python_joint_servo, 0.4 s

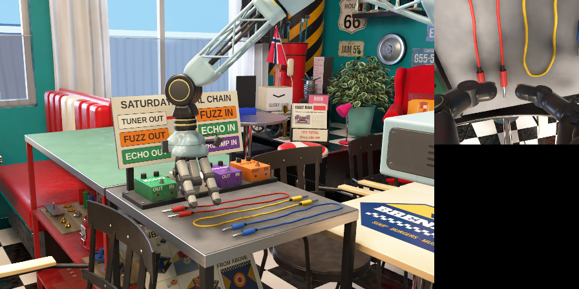R joints 13 65 37 86 -44 49 -126, 778 140 57, -8 2 -100, -96 26 9, 24, tips 0 -25 158, 30 124 158, 0 22 159, -30 124 158. Torso joints 672. Camera -167 787 436, 77 -61 -21, -62 -79 1
arm.servo_j([0.230, 1.135, 0.644, 1.498, -0.761, 0.857, -2.191])
arm.gripper.move(0.024)
arm.move_thumb(0.000, -0.025, 0.158)
arm.move_index(0.030, 0.124, 0.158)
arm.move_middle(0.000, 0.022, 0.159)
arm.move_ring(-0.030, 0.124, 0.158)
torso.move(0.672)

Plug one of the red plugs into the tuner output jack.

arm.servo_j([0.214, 1.137, 0.611, 1.557, -0.864, 0.748, -2.233])
arm.move_index(0.030, 0.126, 0.156)
arm.move_middle(0.000, 0.022, 0.160)
arm.move_ring(-0.030, 0.126, 0.156)
